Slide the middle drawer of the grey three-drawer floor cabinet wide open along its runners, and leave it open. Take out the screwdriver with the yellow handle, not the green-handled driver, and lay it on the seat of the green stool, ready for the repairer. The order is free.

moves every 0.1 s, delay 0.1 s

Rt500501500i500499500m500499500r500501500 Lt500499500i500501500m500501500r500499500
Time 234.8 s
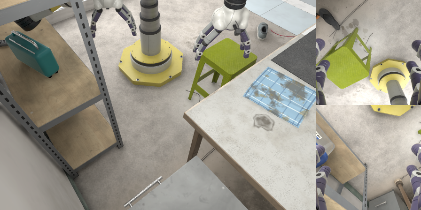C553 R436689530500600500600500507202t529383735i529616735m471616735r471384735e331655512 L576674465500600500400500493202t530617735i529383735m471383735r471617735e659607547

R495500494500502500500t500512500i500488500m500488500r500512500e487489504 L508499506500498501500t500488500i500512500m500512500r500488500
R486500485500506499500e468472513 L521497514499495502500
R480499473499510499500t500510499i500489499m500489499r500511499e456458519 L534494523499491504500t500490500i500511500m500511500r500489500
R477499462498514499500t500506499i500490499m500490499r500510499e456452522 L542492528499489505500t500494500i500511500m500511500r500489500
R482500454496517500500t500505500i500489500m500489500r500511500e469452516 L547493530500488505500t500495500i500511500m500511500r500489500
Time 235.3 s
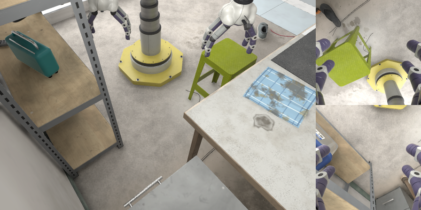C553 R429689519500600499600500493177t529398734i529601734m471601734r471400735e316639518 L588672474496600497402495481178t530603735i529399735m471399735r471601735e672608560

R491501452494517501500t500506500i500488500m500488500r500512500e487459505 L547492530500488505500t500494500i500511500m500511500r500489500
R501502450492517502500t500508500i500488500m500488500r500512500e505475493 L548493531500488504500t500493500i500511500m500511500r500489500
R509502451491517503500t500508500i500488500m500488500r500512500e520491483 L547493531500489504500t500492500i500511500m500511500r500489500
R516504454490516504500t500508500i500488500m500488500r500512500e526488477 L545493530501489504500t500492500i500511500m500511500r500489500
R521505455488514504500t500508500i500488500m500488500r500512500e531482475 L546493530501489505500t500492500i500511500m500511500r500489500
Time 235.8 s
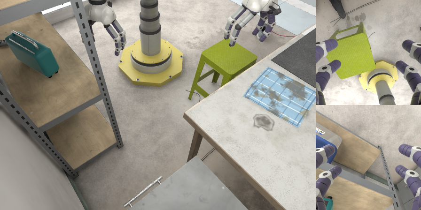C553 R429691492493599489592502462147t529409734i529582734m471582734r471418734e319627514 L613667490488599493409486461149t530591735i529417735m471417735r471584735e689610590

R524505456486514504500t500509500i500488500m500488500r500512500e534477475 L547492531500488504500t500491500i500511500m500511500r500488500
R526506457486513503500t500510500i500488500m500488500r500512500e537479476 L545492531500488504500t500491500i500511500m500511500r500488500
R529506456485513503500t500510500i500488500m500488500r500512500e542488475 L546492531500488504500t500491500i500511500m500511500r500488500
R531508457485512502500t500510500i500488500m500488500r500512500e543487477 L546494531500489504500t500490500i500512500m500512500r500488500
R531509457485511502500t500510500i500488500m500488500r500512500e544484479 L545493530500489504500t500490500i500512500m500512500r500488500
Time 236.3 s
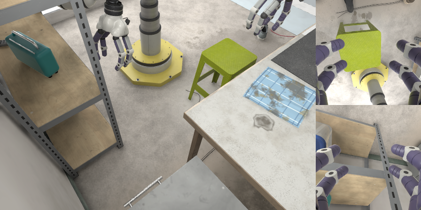C553 R441694470482594472581498441116t529423734i529565734m471565734r471435734e336619503 L635664505482598489420479444121t530578735i529432735m471432735r471567735e697612615

R532507457484511501500t500510500i500488500m500488500r500512500e545490481 L546491531500488504500t500490500i500512500m500512500r500488500
R533509458483511500500t500512500i500488500m500488500r500512500e545502483 L546493531500488504500t500489500i500512500m500512500r500488500
R532512459483510500500t500512500i500489500m500489500r500511500e545509485 L545493530500489504500t500489500i500512500m500512500r500488500
R532512460483509499500t500512500i500495500m500495500r500505500e542510488 L544492530500489503500t500488500i500512500m500512500r500488500
R533512459483508498500t500512500i500496500m500496500r500504500e542512490 L544493529499489503500t500488500i500506500m500506500r500495500
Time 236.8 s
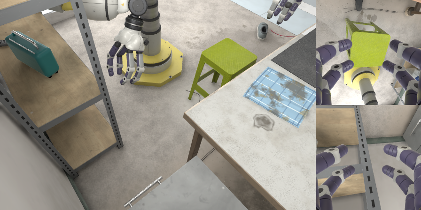C553 R456699446471584454566482427081t529441734i529548735m471548735r471452735e361616492 L659659521477596483436471428085t530561735i529450735m471450735r471549735e700615644

R532512459483507497500t500512500e540513492 L539494526499490503500t500488500i500505500m500505500r500495500
R531514458483507496500t500502500i500493499m500493499r500507499e538515494 L533495522500492503500t500488500
R530515458483506495500t500508498i500483496m500483496r500517496e536516496 L520497513501495501500t500495499i500511498m500511498r500489498
R529515459483505495500t500505499i500494499m500494499r500506499e533518498 L507499505t500496500i500501500m500501500r500499500
R528517459483504494500t500512498i500490498m500490498r500510498e532519499 Lt500498500i500499500m500499500
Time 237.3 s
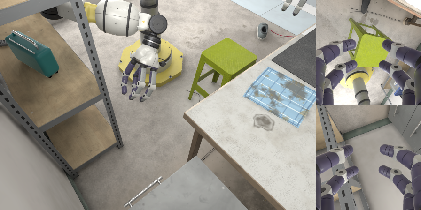C553 R473706420465569436551457426053t529456733i529535732m471535732r471465732e388625488 L676656532474594478449467421058t530545734i529461734m471461734r471538734e698617662

R528518457482503493500t500498501i500511502m500511502r500489502e529521501
R526518457482502492500i500510502m500510502r500490502e525522502 L500500500
R524518458483502491500e522527504 Lr500501500
R522521457484501490500e519532505
R520521456484499489500
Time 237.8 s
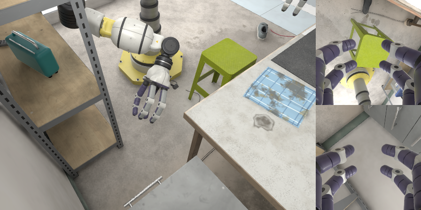C553 R485714397465554424538434435064t529455734i529544734m471544734r471456734e402635489 L676657532475594479449468420060t530543735i529458735m471458735r471542735e698616662

R518523456484498489500
R516523456484497488500
R513524455484496487500e511527508
R509525456485495487500e509525508
R506527455486494486500e508527509
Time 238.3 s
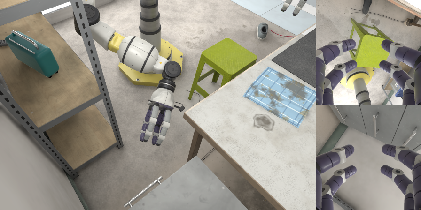C553 R492725371473538412521413456065t529455734i529545734m471545734r471455734e414651493 L676657532475595479448468420060t530543735i529457735m471457735r471542735e698616661

R503528456487493486500e506529511
R500526459488492486500e506526510
R499523467491492488500
R498518475493493491500
R498514482495494493500
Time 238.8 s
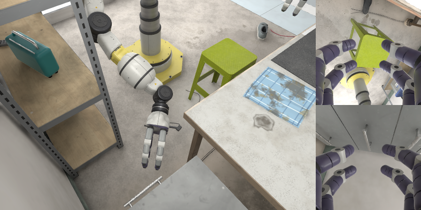C553 R492738347487523403502403477065t529455734i529545734m471545734r471455734e426667501 L676657532475595479448468420060t530543735i529457735m471457735r471542735e698616661

R500509490497495495500
R500505497
hold
hold
hold
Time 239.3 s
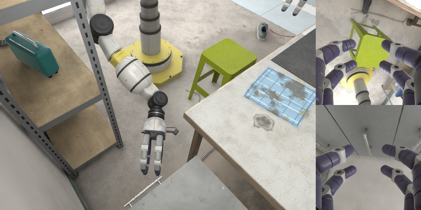C553 R492740345492520402498402480065t529455734i529545734m471545734r471455734e426669502 L676657532475594479448468420060t530543735i529457735m471457735r471542735e698616662

hold
hold
R501501500
hold
hold
hold
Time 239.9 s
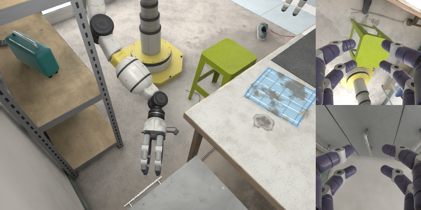C553 R493740345492521402498402479065t529455734i529545734m471545734r471455734e426669502 L676657532475594479448468420060t530543735i529457735m471457735r471542735e698616662

hold
Re503493498
Re506487496
Re507486496
Re507487497
Re508486497
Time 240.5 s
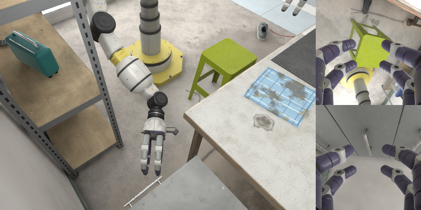C553 R493740345493520402498402480065t529455734i529545734m471545734r471455734e428665501 L676657532475594479448468420060t530543735i529457735m471457735r471542735e698616662

Re509487497
Re510487498
Re510488499
Re511487499
R501500500e511488499
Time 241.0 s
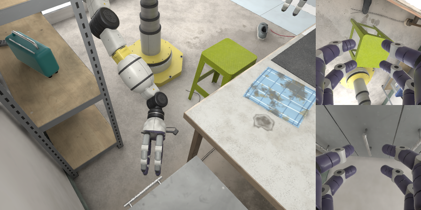C553 R493740344493520402498402480065t529455734i529545734m471545734r471455734e432659500 L676657532475594479448468420060t530543735i529457735m471457735r471542735e698616662

Re511489500
hold
hold
hold
hold
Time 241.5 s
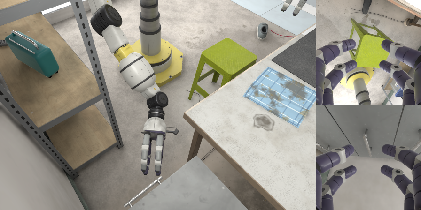C553 R493740345493521402498402480065t529455734i529545734m471545734r471455734e436655500 L676657532475594478448468420060t530543735i529457735m471457735r471542735e698617662

R500499500 L500501500
Re500496497 L500504500e499499503
R500499500e497495494 L500508500e499501503
R500499500e495495492 L500511500e499504503
Re493496491 L500512499e499507503
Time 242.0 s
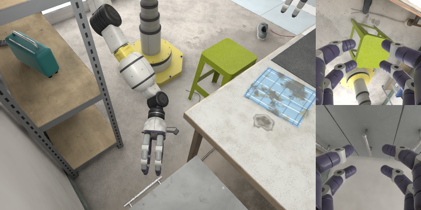C553 R493740345492521402498402479065t529455734i529545734m471545734r471455734e436654498 L676659532475594479448468420060t530543735i529457735m471457735r471542735e698617662

Re493496490 L500515500e499509503
Re492496489 L500517500e499511503
Re492497488 L500519500e499512503
R499498499e491497488 L500520499e499512503
Re492498489 L500521500e499512503
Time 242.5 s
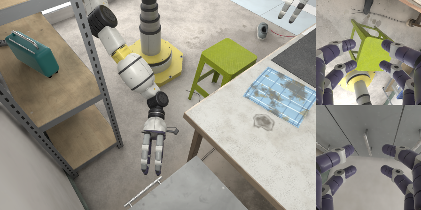C553 R493740345492521403498402479065t529455734i529545734m471545734r471455734e432652493 L676669532475594479448468420060t530543735i529457735m471457735r471542735e697621663

Re493499490 L500521500e498510504
Re493500490 L500521500e498510504
Re493501490 L500521500e498510503
R501500499e494501491 L500519500e497509503
Re494501491 L500518500e497509503
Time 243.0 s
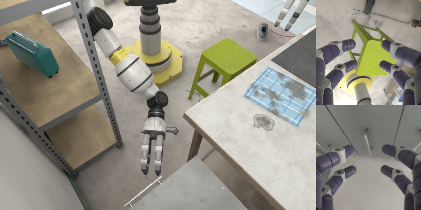C553 R493740345493521403498402479065t529455734i529545734m471545734r471455734e427651487 L676680532475594479448468420060t530543735i529457735m471457735r471542735e696627665

R500501499e494502492 L500517500e497507503
Re496502494 L501513500e497503504
R500497499e497501496 L500510501e497499504
R501501500e498502497 L500510500e497497503
R500503500e499504498 L500507500e497495503
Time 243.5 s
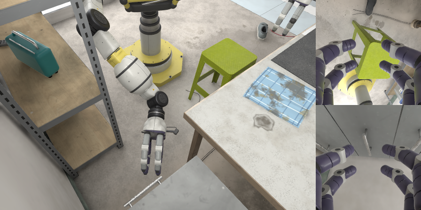C553 R493740345493521403498402479065t529455734i529545734m471545734r471455734e423651483 L676688532475594479448468420060t530543735i529457735m471457735r471542735e695630666

Le497492503
hold
hold
hold
hold
R500503486501500500500t500505500i500494500m500494500r500506500e496515500
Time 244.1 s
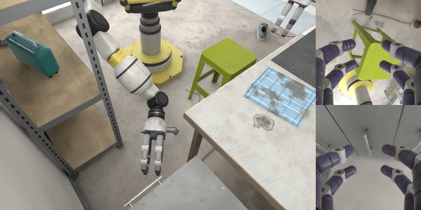C553 R493740345492521402498402479065t529455734i529545734m471545734r471455734e423652482 L676689532475594478448468420060t530543735i529457735m471457735r471542735e694628667

R499506471502500500500t500511500i500488500m500488500r500512500e494532501
R497510460503500499500t500511500i500488500m500488500r500512500e497545503 L500500500500499500500
R497510458503499499500t500510500i500490500m500490500r500510500e505548506
R496510460t500505499i500492498m500492498r500508498e515544510
R495511465t500503500i500497500m500497500r500503500e526538514 L500501500
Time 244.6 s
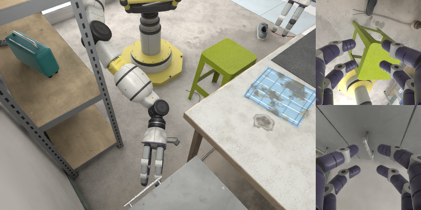C553 R493743329491526404498403474040t529467734i529533734m471533734r471467734e425669484 L676689532475594478449468420060t530543735i529457735m471457735r471542735e694627667

R497509475t500505499i500491498m500491498r500509498
R498505480t500501501i500501501m500501501r500499501
R499504489499499500500t500505499i500492498m500492498r500508498
Rt500498501i500504501m500504501r500496501 L500501500
hold
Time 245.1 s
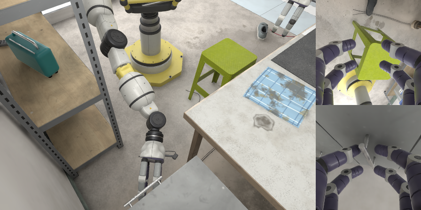C553 R491747316492527404498404473029t529472734i529526733m471526733r471474733e442685493 L676689532475595478449469420060t530543735i529457735m471457735r471542735e694627667

hold
hold
hold
Rt500505500i500496500m500496500r500504500
R500500500
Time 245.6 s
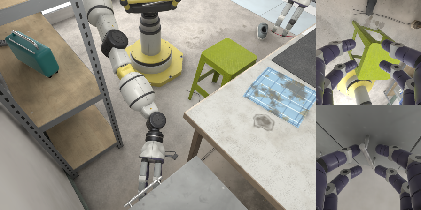C553 R491747316492526404498403474033t529470734i529529734m471529734r471471734e442685493 L676689532475594478449468420060t530543735i529457735m471457735r471542735e694627667

Rt500505500 L500500500
Rt500505500i500496500m500496500r500504500
Rt500505500i500496500m500496500
Rt500505500r500504500
Rt500505500i500496500m500496500r500504500
